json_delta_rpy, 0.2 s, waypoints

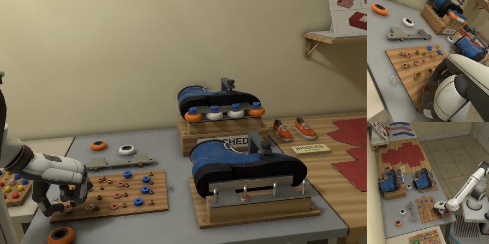R 465 201 20, 0 0 -100, 74 -68 0, 6, tips 24 46 155, 25 82 157, 9 64 89, -14 60 80, -31 60 72. Base. Camera -110 -239 516, 90 20 -38, 19 -98 -5

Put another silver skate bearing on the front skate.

{"arm": {"position": {"x": 1.5, "y": -7.9, "z": 15.3}, "grip": 0.00, "thumb": {"thumb_x": 0.1, "thumb_y": 4.1, "thumb_z": -1.9}, "index": {"index_x": 0.4, "index_y": -4.0, "index_z": -2.0}, "middle": {"middle_x": 0.0, "middle_y": 0.1, "middle_z": 0.0}, "ring": {"ring_x": -0.2, "ring_y": 0.4, "ring_z": -0.1}, "little": {"little_x": 0.8, "little_y": -0.7, "little_z": 0.6}}}
